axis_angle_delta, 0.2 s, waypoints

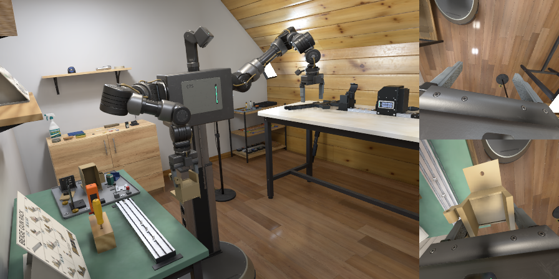R 422 -235 1048, 0 0 -100, -10 99 0, 84. L 357 513 1281, 0 0 -100, 0 100 0, 110. Base. Camera 1489 -586 1527, -88 39 -27, 43 90 -9

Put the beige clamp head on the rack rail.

right position: -0.3 0.1 0.4; rotation: 0.04 -0.01 1.00 0.7; gripper: 7.1
left position: -0.4 0.0 0.0; rotation: -0.06 -0.99 -0.10 0.2
base: 6.1 0.0 -0.1
